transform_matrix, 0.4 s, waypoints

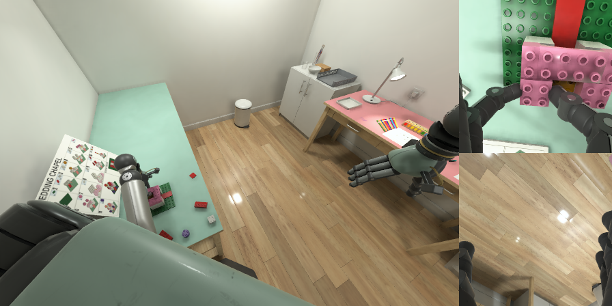R 491 -317 399, 0 0 -100, 0 100 0, 126, tips 0 -75 145, 23 74 147, 0 74 147, -23 74 147. L 337 551 73, 0 1 -100, -68 -73 -1, 25, tips 0 22 144, 23 -84 143, 0 -21 146, -23 -81 144. Base. Head 20 49. Camera 127 27 800, 62 22 -76, 34 -94 0
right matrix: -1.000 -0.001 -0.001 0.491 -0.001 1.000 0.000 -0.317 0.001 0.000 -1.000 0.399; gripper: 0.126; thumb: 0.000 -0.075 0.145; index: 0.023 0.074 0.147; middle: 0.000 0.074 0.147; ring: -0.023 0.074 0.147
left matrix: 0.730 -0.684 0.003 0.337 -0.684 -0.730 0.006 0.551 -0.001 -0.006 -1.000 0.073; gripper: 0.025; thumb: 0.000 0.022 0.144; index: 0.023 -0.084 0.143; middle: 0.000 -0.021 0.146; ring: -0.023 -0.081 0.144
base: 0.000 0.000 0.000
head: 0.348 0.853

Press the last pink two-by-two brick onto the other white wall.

right matrix: -1.000 -0.001 -0.002 0.491 -0.001 1.000 0.000 -0.317 0.002 0.000 -1.000 0.399
left matrix: 0.723 -0.690 0.004 0.337 -0.690 -0.723 0.007 0.550 -0.002 -0.008 -1.000 0.066; gripper: 0.010; thumb: 0.000 -0.002 0.134; index: 0.023 -0.089 0.140; middle: 0.000 0.015 0.128; ring: -0.023 -0.080 0.144
